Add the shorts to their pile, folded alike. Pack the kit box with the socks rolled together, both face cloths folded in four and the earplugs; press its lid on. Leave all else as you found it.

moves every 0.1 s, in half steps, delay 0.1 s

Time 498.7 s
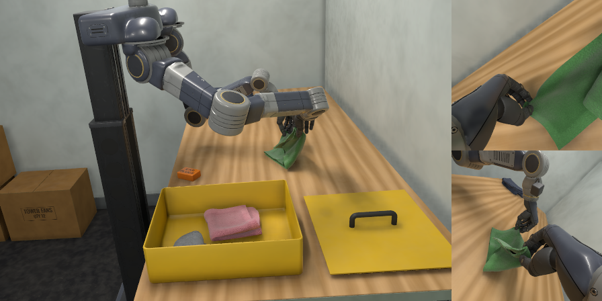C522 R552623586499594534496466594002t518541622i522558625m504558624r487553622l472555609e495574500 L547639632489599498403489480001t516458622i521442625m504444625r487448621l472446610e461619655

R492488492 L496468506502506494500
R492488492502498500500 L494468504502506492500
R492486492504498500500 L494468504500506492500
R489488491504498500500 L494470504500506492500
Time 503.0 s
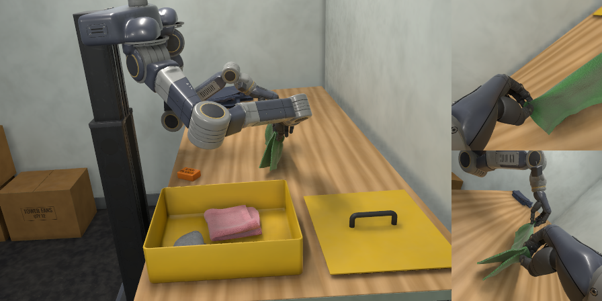C522 R535623579495593536488463592002t518542622i522559625m504559625r487553622l472555609e483577491 L535624635516599500401516497000t516458622i521441625m503444625r487448621l472446610e439622651

R504520502494500500500 L506522502500500506500
R508518502496498500500 L512518501500500506500
R514518501494498498500 L518518501498500506500
R520516501494500498500 L522516501498500506500
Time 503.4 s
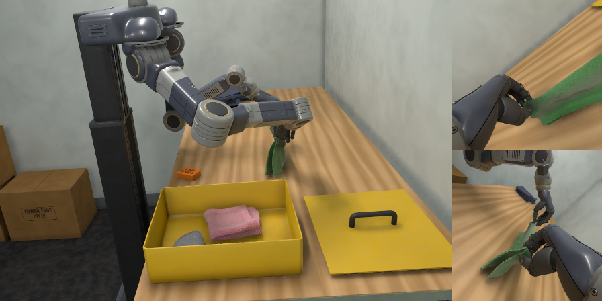C522 R536628579495595532487468594002t518541622i522558625m504559625r487553622l472555609e485578492 L537629635511599501401511497000t516458622i521441625m503444625r487448621l472446610e441622652

R524514501494500498500 L524516501500500506500
R526514498 L526514500500500506500
R526514498496500498500 L528514500500500506500
R526514500494500498500e525492521 L528514500500500506500
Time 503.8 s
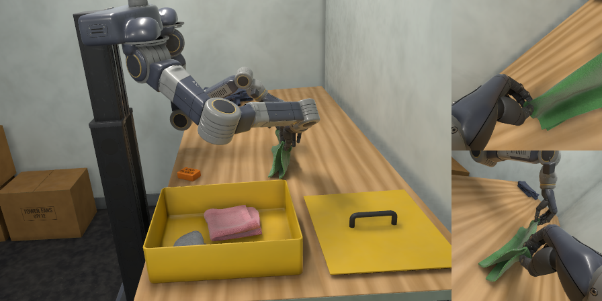C522 R541632579496596528487471595002t518541622i522558625m504559625r487553622l472555609e489578496 L543633635506600500400506497000t516458622i521441625m503444625r487448621l472446610e448621654

R526514500494498498500e525490523 L528514500500500506500
R524516501494498498500e521496523 L526516502498500506500
R520516501e517500521 L522516501498500506500
R518516499496500498500 L520516501500500506500
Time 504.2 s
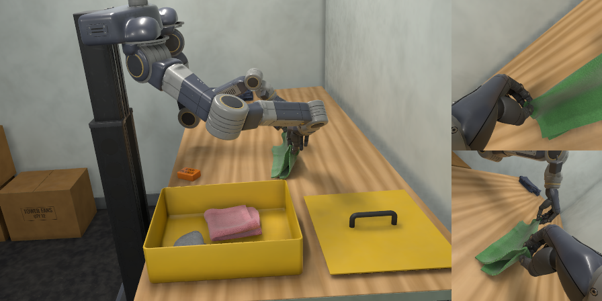C522 R548636579496597524485475596002t518541622i522558625m504559625r487553622l472555609e494577501 L549637635501600500400501497000t516458622i521441625m504444625r487448621l472446610e455620656

R518516499496500498500 L520516501500500506500
R516516499496500500500 L520516501500500506500
R516516501494500500500 L520514501500500506500
R516516501 L520516501500500506500
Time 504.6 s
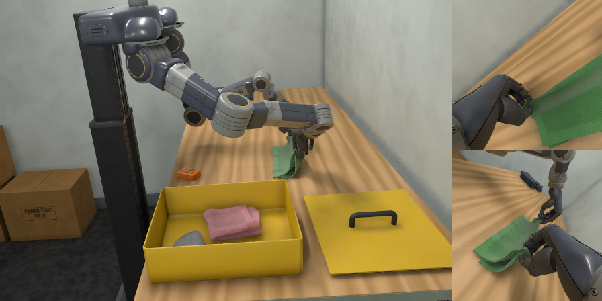C522 R552640579496598522485478596002t518541622i522558625m504559625r487553622l472555609e497577505 L554641635496600500400496498000t516458622i521441625m504444625r487448621l472446610e461619657

R516516499496500498500 L518516501498500506500
R514516499496500498500 L518514501498500506500
R516514499496500498500 L518514501500500506500
R514514501496500498500 L516514501500500506500
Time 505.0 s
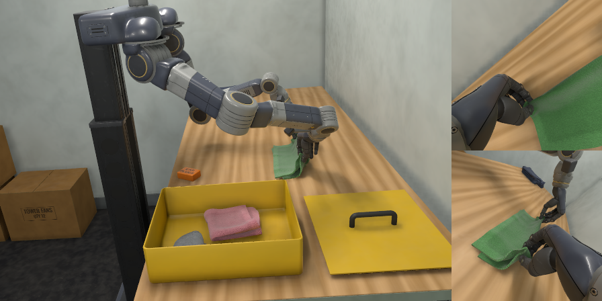C522 R556644579497598518485481597002t518541622i522558625m504559625r487553622l472555609e500577510 L558645635490600499400490498000t516458622i521441625m504444625r487448621l472446610e467617658

R514514501496498498500 L516516501500500506500
R514514499 L516514501500500504500
R512512499496500500500 L514512501500500504500
R510512499 L512512501500500506500
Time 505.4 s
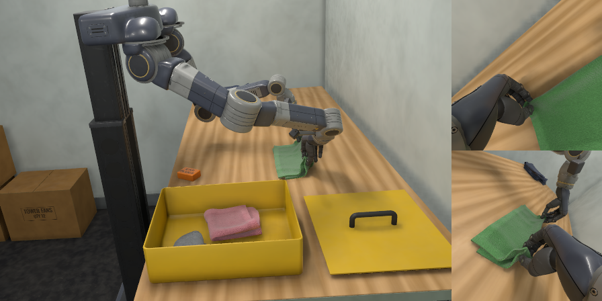C522 R560647579497599516484484597002t518541622i522558625m504559625r487553622l472555609e503578515 L562648635486599500401486498000t516458623i521441625m504444625r487448621l472446610e472615658

R510512499496500498500 L512512501
L508506502500500502500
R500500500
L498498500
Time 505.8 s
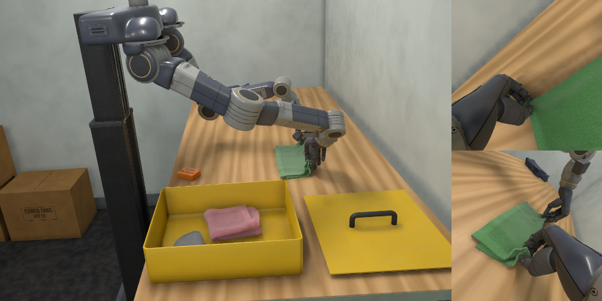C522 R562650579497599514484486598002t518541622i522558625m504559625r487553622l472555609e504578519 L565651635482598500402482498000t516458623i521441625m504444625r487448621l472446610e475614658

hold
R498498498t499513495
R500498496t499511496i499490497 L500500502t500490496i499509497m501503499r500499500l500499500
R502498496498500500500 L502500504500500498500t499500500i499503499m501499500r500495500l500495500
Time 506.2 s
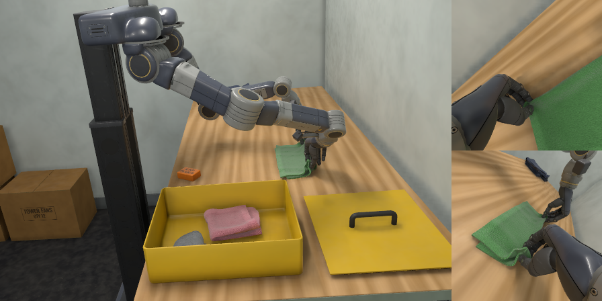C522 R562650578498599514484486598003t518541623i522558625m504560625r487553622l472555609e505578519 L565651635482598500402482498000t516458623i521441625m504444625r487448621l472446610e475614658

R502498494t499507498i499493498m501496499r500502500l500502500 Lt499507502i500499500m500496501r500492500l499492500
R500500492498500498500t498498500i499500499m501500500r500507500l500506500 L500498504500498496500t499510502i500497500m500494501r500492500l500494500
R500498492498500498500t498491501i499505500m500503500r500509500l500507500 L502498504t499511501i500496500m500494500r500494500l500494500
R500498494498500500500t498491501i500504500m500502500l500507500 L502498502500500498500t499506500m500497500
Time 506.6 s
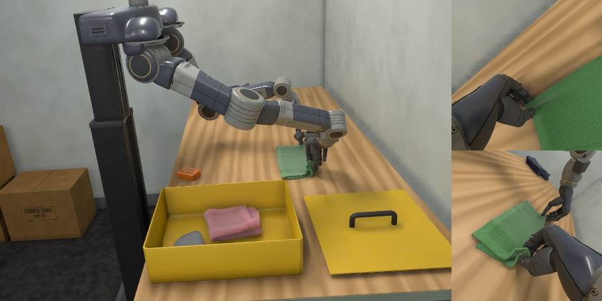C522 R563650577498599512483488598005t516539623i521559625m504560625r487557622l472559609e505578519 L566651636484599499401484497012t515466624i521439625m504439625r487439621l472438610e475614658

R500498496496500500500t499488501i500508500m500506500r500508500l500508500 L504498500t500504500i500496500m500496500r500496500l500494500
R502498496t499495501i500504500m500503500r500504500 L504498502500500496500t500503500i500497500r500496500
R502498494496500498500t500495500i500505500m500505500r500505500l500506500 L502496502500500494500t500503500i500496500m500496500r500495500l500495500
R502498492494500498500t500497500r500504500 L500494504500500494500t500503500i500497500m500497500
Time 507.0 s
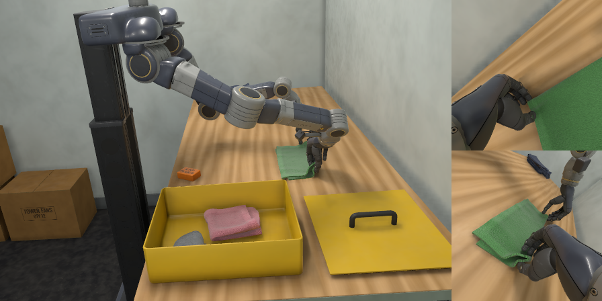C522 R564650575498599510483490598023t515528625i521566625m504566626r487566622l472567609e505577519 L567651636486599499401486497022t515472624i521435625m504435625r487434621l472432610e475614658

R502498492494500498500t500496500i500504500m500504500r500504500l500504500 L502494506502500494500t500503500i500497500m500497500r500497500l500497500
R502498492494500498500r500503500 L504494506502500494500t500503500i500497500m500497500r500497500l500497500
R504498492492500498500t500497500i500503500m500503500r500503500l501504500e508486506 L504494504500500494500t500504500i500497500m500497500r500496500l500496500
R503498490492500498500t500497500i500503500m500503500r500503500 L502492506500500494500i500497500m500497500
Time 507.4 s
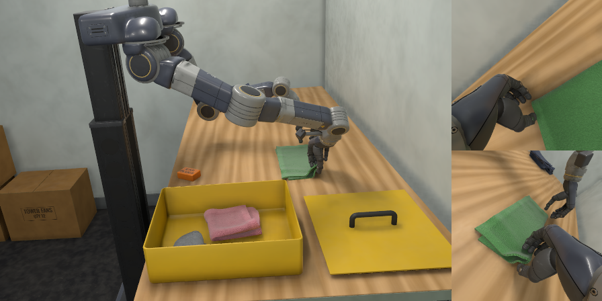C522 R565650573499600505483495598031t515524624i521570625m504570626r487570622l472572610e506576519 L568650637491600500400491497030t515475624i521431625m504431625r487430621l472428610e474614658

R503498490494500498500t500497500i500503500r500503500l500503500 L497486510500502494500t500503500
R502496492494502500500t500497500i500503500m500502500r500503500l500503500 L491482517500504492500t500502500i500497500m500497500r500498500l500498500
R498486498t500497500m500502500r500503500 L489478519500504492500t500502500i500498500m500498500
R492476504498504498500t500497500i500503500m500503500r500503500l500503500 L489478519500504492500t500502500i500498500m500498500r500498500l500498500
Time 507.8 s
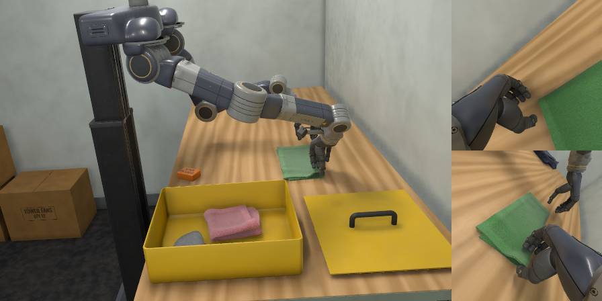C522 R566650571499600500484500599038t515520624i521574625m504574626r487574622l473576610e507573520 L568647640496600500400496499036t515479624i521427625m504427625r487427621l472425610e471615659

R490472505500504498500t500497500 L491480519500504492500
R490472505500504500500t501497500i500503500m500503500r500503500l500503500 L489480519500504494500t500502500i500498500m500498500r500498500l500498500
R492472504500506500500 L489480519500502494500
R492472506t500497500i500503500m500503500r500503500l500503500 L491478519500502492500t500502500i500498500m500498500r500498500l501498500
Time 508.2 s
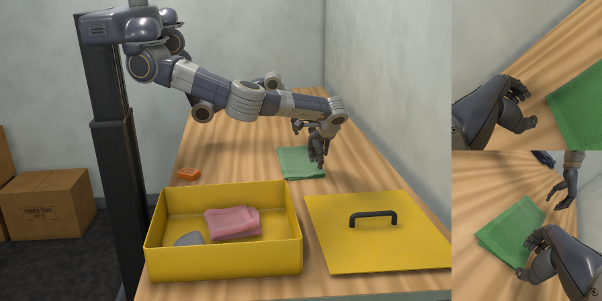C522 R565644572500600500487500599045t515517624i521577625m504577626r487577622l472579610e506571515 L566642644502600500400502502040t515481624i521425625m504425625r487425621l472423610e467617659

R492472506500504500500 L491478519500504492500
R490474507500504500500t500498500e501482490 L491480517502504494500
R492484502 L493488510502502496500
hold
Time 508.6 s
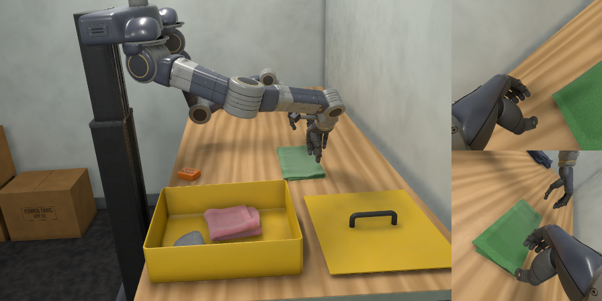C522 R563638574500600499490501600050t515515624i521579625m504579626r487580622l472581610e505568511 L565638647507600500400507504043t514482624i521424626m504424625r487423621l473421610e464618660

hold
hold
R498498500
hold
L498498498
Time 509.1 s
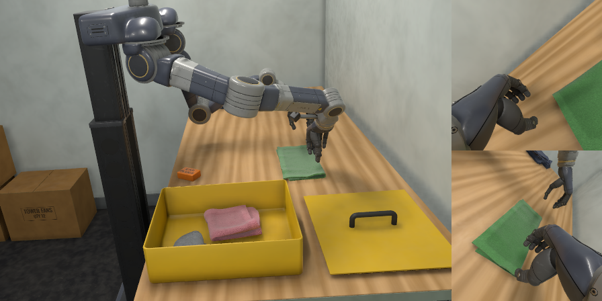C522 R563638573500600500490500600050t515514624i521579625m504579626r487580622l472581610e505567511 L565638648507600500400507504043t514482624i521424626m504424625r487423621l473421610e464618660

hold
hold
R496498500
L498500500
R496498502500502500500 L498498502t501501500l500499500
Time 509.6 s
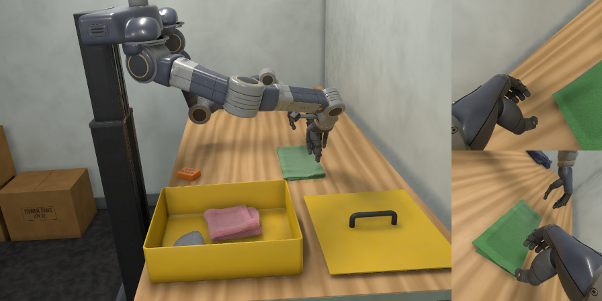C522 R563638573500600500490500599050t515514624i521579625m504579626r487580622l472581610e505567511 L565638647507600500400507504043t514482624i521424626m504424625r487423621l473421610e464618660

R495498512 L492494508498502498500
R491500525500502500500t500499500i500501500m500501499r500501500l500501500 L487490519498504496500i500499500m500499500r500499500
R488504533500502500500 L483488523500506496500t500501500
R486504535500504500500t500499500l500501500 L483486525500506496500
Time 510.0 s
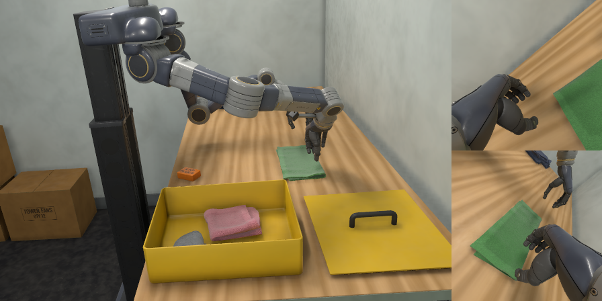C522 R563638576500600500491500600050t515514624i521579625m504580626r487580622l472582610e505567511 L564637649508600499401508506044t515483624i521424626m504423626r487423621l473421610e462618660

R486506535 L483486523500506496500
R486508535500502500500t500499500i500501500m500501500r500501500l500501500 L481486525500504496500t500501500i500499500m500499500r501499500l500499500
R486510537500504500500e505502514 L479486525500504496500
R486510537e505500514 L480486527500506496500t500501500i500499500r500499500l500498500
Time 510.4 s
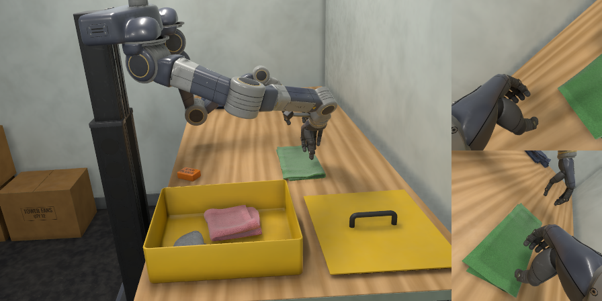C522 R560640584500600499493500600052t515513624i521580625m504581625r487581622l472583610e506569513 L560634655511599499401512510046t515483624i521423625m504423626r487422621l473420610e459619660

R486510537502504500500e505506516 L480484527500506496500t500501500r500499500
R486512535502504500500e505508516 L478482527498506496500t500502500i500499500m500499500r500499500
R488516533 L477482525498506496500r500499500
R490516531500504498500 L477482525500508496500i500498500m500498500r500498500l500499500
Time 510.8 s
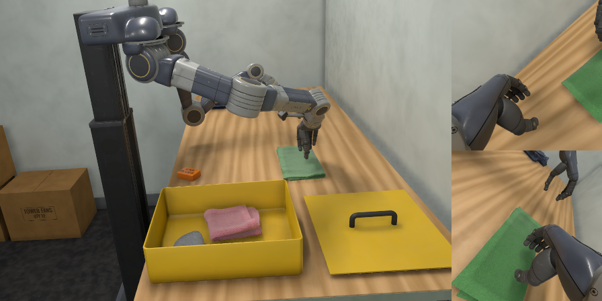C522 R557643592499600500496500600053t515513624i521581625m504581625r487581622l472583610e507569516 L556631661515599498402515514048t515485624i521422625m504422626r488421621l473419610e455620659

R490518531 L477482525500508496500t500501500
R488518529502502500500 L475482525500508496500t500502500i500498500m500498500r500498500l500498500
R489518525502504500500 L475482525500508494500
R491518521 L477482523498508494500t500502500i500498500m500498500r500498500l500498500
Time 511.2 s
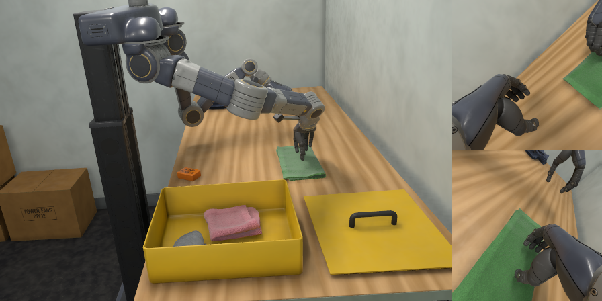C522 R555647599500600500499500600053t515513624i521581625m504581625r487581622l472583610e508572520 L552627666518598496404518520051t515486624i521420625m504420626r488419621l473417610e453620659

R495520512 L477482523498508496500
R498520504 L477482523500510496500t500502500i500498500r500498500
R498516500 L477482521500510496500m500499500
R498512498 L477482519498508498500t500502500m500498500l500499500
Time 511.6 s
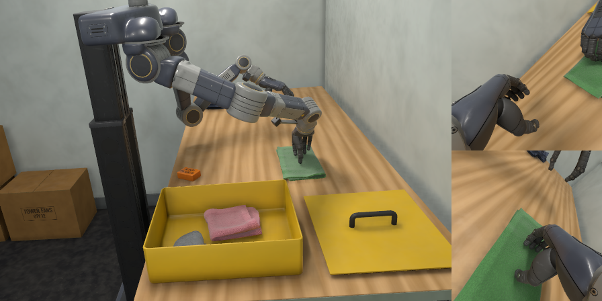C522 R554652602500600501500499600053t515513624i521581625m504581625r487581622l472583610e507575523 L547623671521598494406522526055t515488624i521418625m504418626r488417621l473415610e452620660

R498508498 L477482517498508498500r500499500
R498506498t500501500r501498500l500498500 L479484517500508496500i500498500r500498500l500498500
Rt500507499i500497499m500499500r501495500l500494500 L481484517500506496500t500501500
Rt501513499i500494500m500497500r500495500 L483486513500506496500r500499500
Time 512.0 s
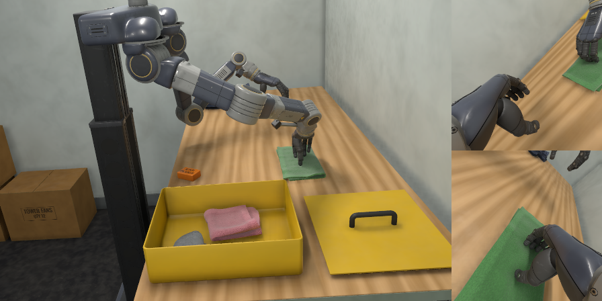C522 R554653602500600501500499600053t515513624i521581625m504581625r487581622l472583610e507576523 L542620676523597492408525531058t515490624i521417625m504416625r488416621l472414610e452620661

Rt501516498i499491500m500496500 L488492509e499498512
Rt501511499m500496500r500497500l500497500
Rt500505499m500496500r500495500l500496500
Rt500501500m500497500r500495500l500496500
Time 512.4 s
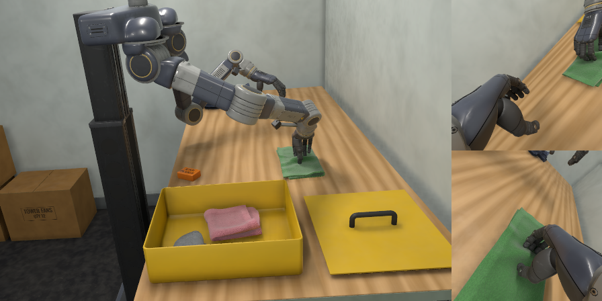C522 R554653602500600501500499600034t516526623i521574625m504578625r487576622l472577610e507576523 L540618678525597491410526534060t515490624i521416625m504416625r488415621l472413610e452620662

Rt500497501i500499500r500498500l500499500
R498502498500500500500t500492501i501503500m500501500r500504500l500504500 L498498498
Rt499489501i501505500m500503501r500506500l500506500
Rt499490501r500506500l500505500
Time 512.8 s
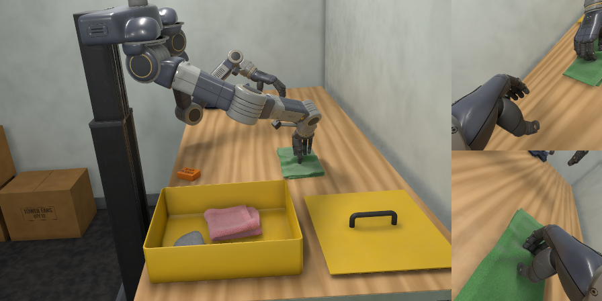C522 R554653602500600501500499600034t516525624i521573625m504575625r487573622l472575610e507576523 L540618678525597491410526534060t515490624i521416625m504416625r488415621l472413610e452620662

Rt500492501i500504500m500503501r500503500
Rt500494500i500503500
Rt500494500
Rt500499500i500501500m500501500r500497500l500498500
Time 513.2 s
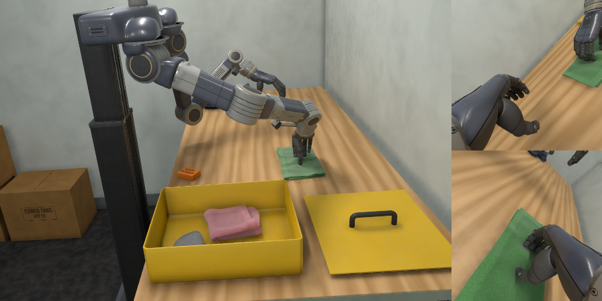C522 R554653602500600501500499600046t515516624i521578625m504578625r487578622l472580610e507576523 L540618678525597491410526534060t515490624i521416625m504416625r488415621l472413610e452620662

Rt501508500i500497500m500498500r500494500l500494500
Rt501515498i500493499m500496499
Rt501518497i500492499m500495499
Rt501515497i500493499m500495499r500498500l501498499
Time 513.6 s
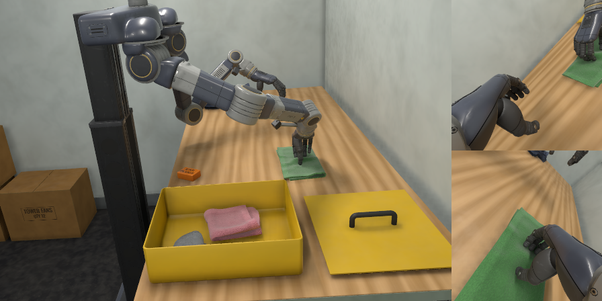C522 R554653602500600501500499600040t515521624i521575625m504576625r487573622l472575610e507576523 L540618678525597491410526534060t515490624i521416625m504416625r488415621l472413610e452620662

Rt500507499r500497500l501497500
Rt500501500m500497500r500496500l500497500
Rt500497501i500498500r500496500l500497500
Rt500498501l500497500
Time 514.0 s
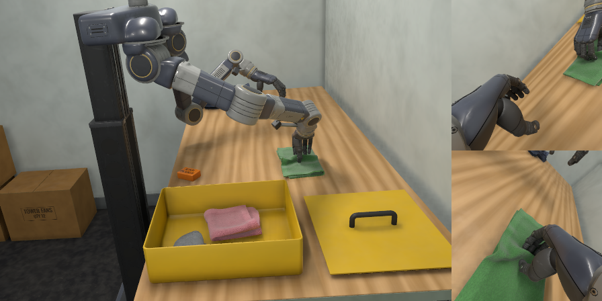C522 R554653602500600501500499600023t516533622i521570624m504572624r487570622l473572609e507577523 L540618678525597491410526534060t515490624i521416625m504416625r488415621l472413610e452620662

R498502496500500500500r500498500
Rt500501500i500498500m500498500
Rt500506499i500495500m500497500r500498500l500499500
R498502496500500500500t500508498i500494499m500496500l500499500
Rt501508498i500494499l500498500
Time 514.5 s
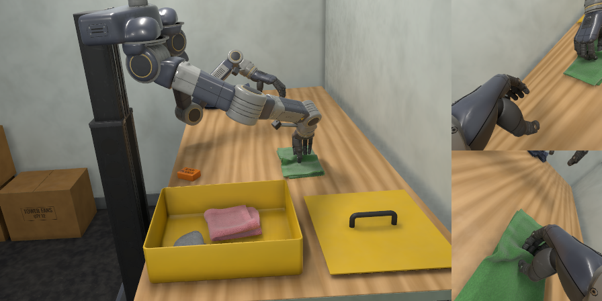C522 R554653602500600502500498600021t516533622i521568624m504569624r487566622l473569609e507577523 L540618678525597491410526534060t515490624i521416625m504416625r488415621l472413610e452620662

Rt501507498i499495499m500496500r500498500l500497500
Ri499495499r500498500
R498502496500500500500m500497500r500497500l500498500
Rt500504500i500496500l500498500
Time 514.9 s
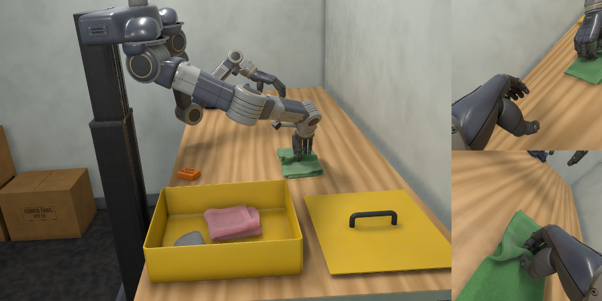C522 R554654602500600502500498600009t516540621i521563624m504565624r487564622l472566609e507577523 L540618678525597491410526534060t515490624i521416625m504416625r488415621l472413610e452620662

Rm500498500r500498500
R498500496500500500500t500504499i500495499m500497500r500498500l500498500
Rt500506498i500494498m500496499r500497500l500497500
hold
R498502498500500500500
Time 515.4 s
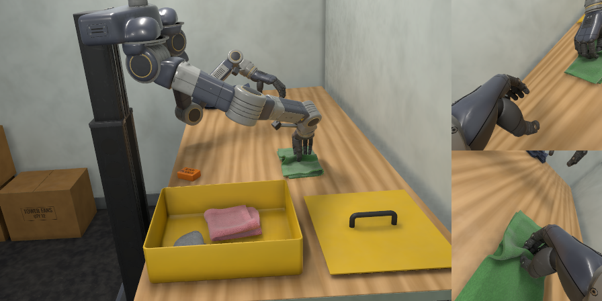C522 R554653602500600502500498600007t516541621i521562624m504563624r487561622l472563609e507577523 L540618678525597491410526534060t515490624i521416625m504416625r488415621l472413610e452620662

hold
hold
Rr500499500
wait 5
R498492496e504488498
R498482496
R498478498498500500500i500495499
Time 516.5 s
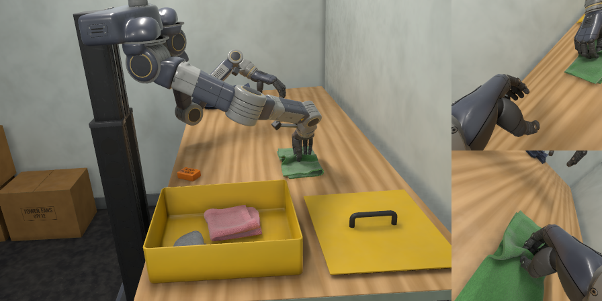C522 R554653602500600503500497600006t516541621i521562624m504562624r487560622l472561609e507576523 L540618678525597491410526534060t515490624i521416625m504416625r488415621l472413610e452620662

R496476500
R498472500498500500500
R498472498498500500500t501506498i500494499m500497500r500499500l500499500
R498472498498500500500
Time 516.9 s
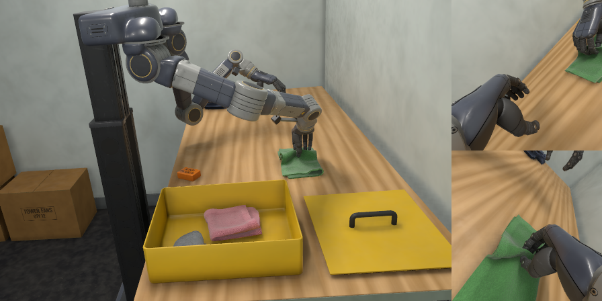C522 R554648602500600501500499600006t516541621i521561624m504562624r487559622l472561609e508573521 L540618678525597491410526534060t515490624i521416625m504416625r488415621l472413610e452620662

R498472498498500500500
R498470500t500508498i500494498m500497499r500499500l500499500
R498468500r500498500e504480494
R498468498m500497499l500499500e504480494
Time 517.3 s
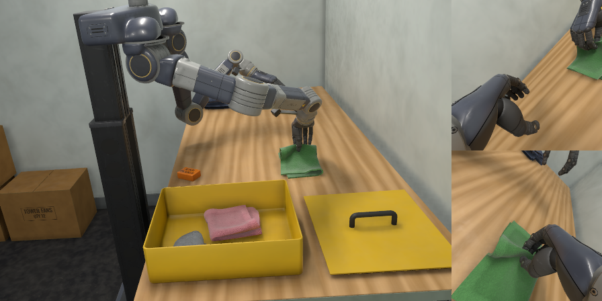C522 R554642602500600500500500600005t516540622i521560625m504561625r487558622l472560609e509569520 L540618678525597491410526534060t515490624i521416625m504416625r488415621l472413610e452620662

R496470498502500500500t500509497i499493498m500496499l500499500e502482492
R494470498l500499500
R494468498r500499500l500499500
R496468498502502500500i500492498l500499500
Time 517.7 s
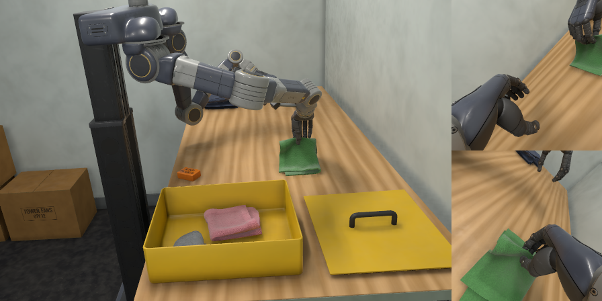C522 R554635602500600501500499600004t516541622i521561625m504560625r487557622l472559609e509565518 L540618678525597491410526534060t515490624i521416625m504416625r488415621l472413610e452620662

R494468498
R494468496m500496499
R494470496t501510497r500499500l500499500
R496470496502502500500
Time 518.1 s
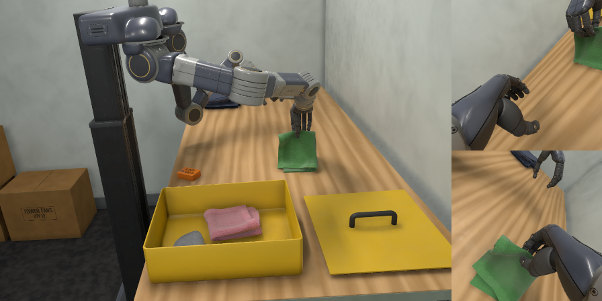C522 R553629601500600502501498600004t516540623i521560625m504560625r487556622l472558609e509562515 L540618678525597491410526534060t515490624i521416625m504416625r488415621l472413610e452620662

R494470496504504500500t501511496i499492497m501496498e499484490
R492472494i499491497m501495498r500499499l500499500
R492472494502502500500
R492472496504502500500r500499500
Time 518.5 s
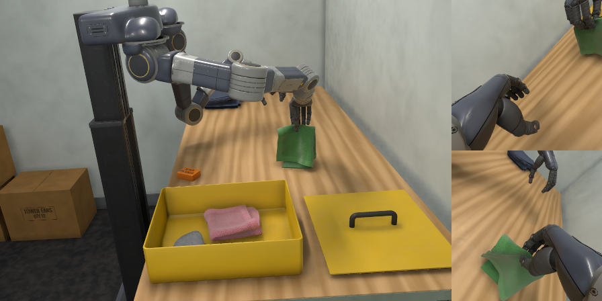C522 R552622600500600503503497600004t516541623i521560625m504560625r487555622l472557609e508558512 L540618678525597491410526534060t515490624i521416625m504416625r488415621l472413610e452620662

R492474494504502500500
R492476494502504500500
R492476494502502500500
R492476494502502500500
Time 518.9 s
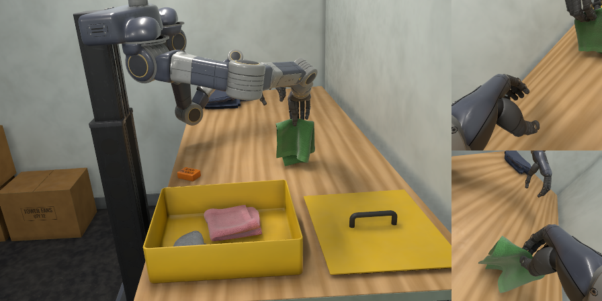C522 R551617600500600505505495600004t516541623i521560625m504559625r487554622l472556609e507556509 L540618678525597491410526534060t515490624i521416625m504416625r488415621l472413610e452620662

R494480494502502500500
R496488496e500492498
Re502494502
hold
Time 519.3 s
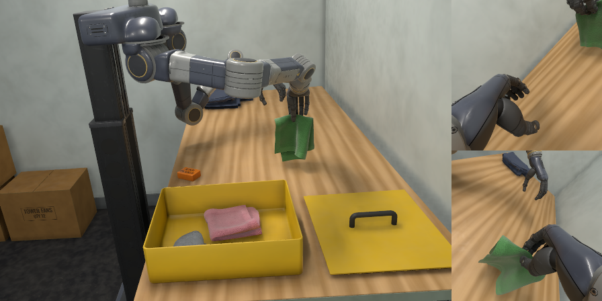C522 R550613599500600507506493600004t516541623i521560625m504559625r487554622l472556609e506554507 L540618678525597491410526534060t515490624i521416625m504416625r488415621l472413610e452620662

hold
hold
hold
hold
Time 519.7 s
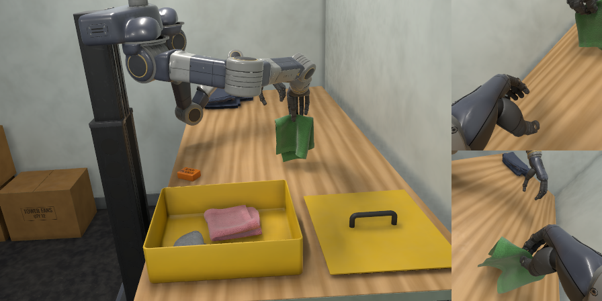C522 R550613599500600506506494600004t516541623i521560625m504559625r487554622l472556609e506554507 L540618678525597491410526534060t515490624i521416625m504416625r488415621l472413610e452620662

hold
hold
hold
hold
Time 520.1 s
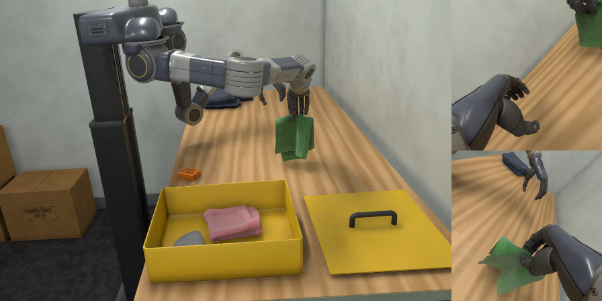C522 R550613599500600506506494600004t516541623i521560625m504559625r487554622l472556609e506554507 L540618678525597491410526534060t515490624i521416625m504416625r488415621l472413610e452620662

hold
hold
hold
hold
